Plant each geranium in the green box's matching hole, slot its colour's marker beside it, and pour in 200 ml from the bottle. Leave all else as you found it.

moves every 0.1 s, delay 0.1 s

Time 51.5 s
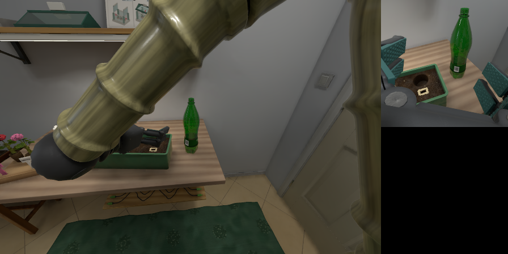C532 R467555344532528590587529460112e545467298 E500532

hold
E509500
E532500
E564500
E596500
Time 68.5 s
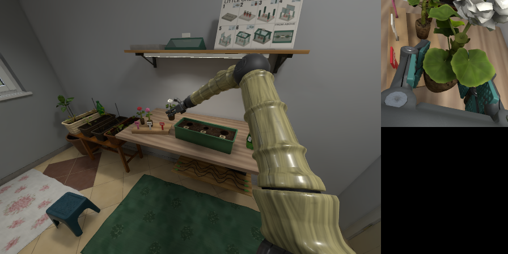C531 R461605486426555540547500588056e555514372 E472531

R523478490500518500500
R524480489500518499500
R526481488500519499500
R528483486500519500500
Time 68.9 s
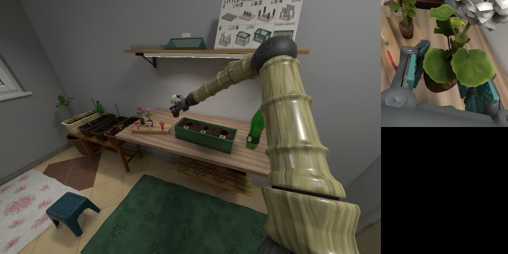C531 R471596482440555558570500572056e566503363 E472531

R532485484500518500500
R537488481499518500500e534493483
R541490478499519500500e534493482
R543494476500518500500e533496483
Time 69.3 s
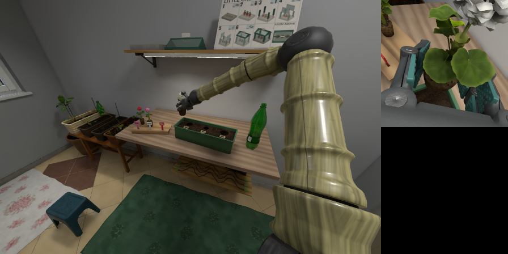C531 R486589474459556573587500549056e583499356 E472531

R544498476500518500500e529497484
R543502477500519500500e523497485
R541504478500519500500e518496486
R539504478500519500500e513496488
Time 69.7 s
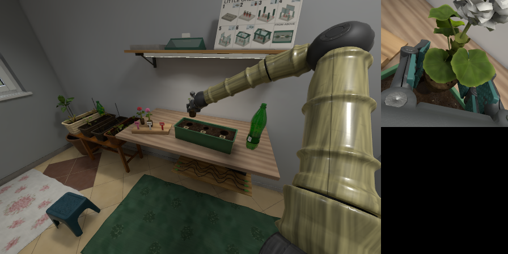C531 R505588464481555581597501522056e597498349 E472531

R540505478500519499500e510495489
R539506478499519499500e506494490
R538506479499519500500e503494491
R537507480500519500500e501494493
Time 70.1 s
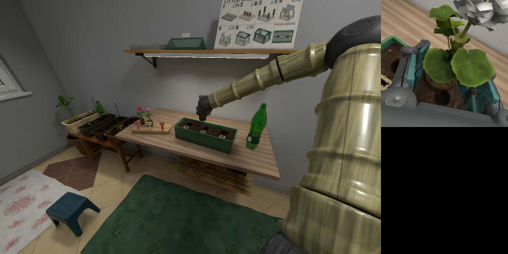C531 R523590454505556583600501494056e603497343 E472531

R536508480500519499500e500495495
R535508480500520499500e498495497
R534508480500520500500e496496498
R532509482500519500500e495496500
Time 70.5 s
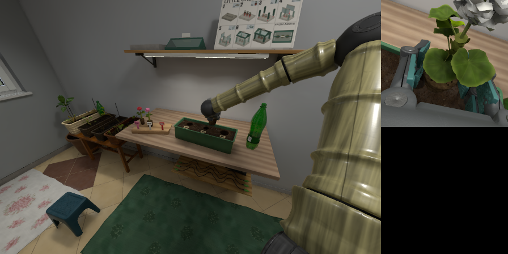C531 R540594445528555578594501466056e605495341 E472531

R530510483500519499500e493498503
R526511486499519499500e489499506
R521512488499519500500e487500509
R513510493500515500500e487501511
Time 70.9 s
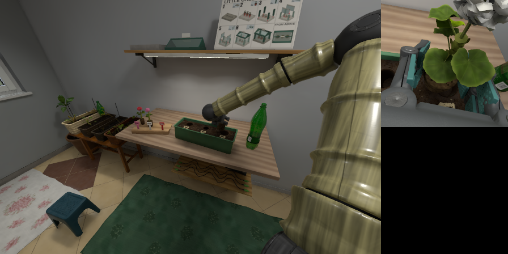C531 R553598437549556567581500441056e603494341 E472531

R506508497500511500500e487502511
R502505499500506500500
hold
hold
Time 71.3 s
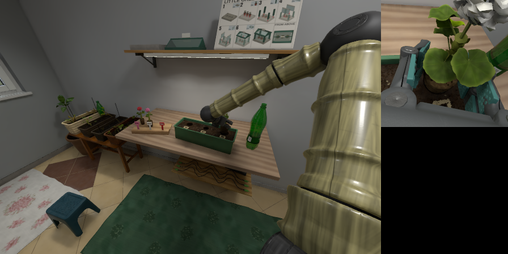C531 R557602435559556558570501428056e599495345 E472531

hold
hold
hold
R500499500
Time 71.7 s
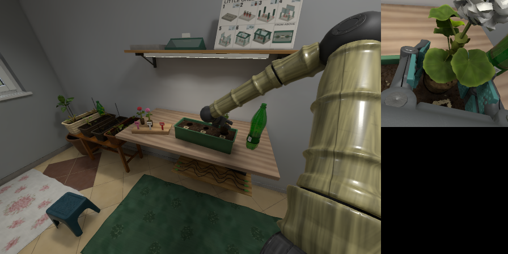C531 R557602435559556558569501428056e599495345 E472531

R499500501
hold
hold
hold
R503504499
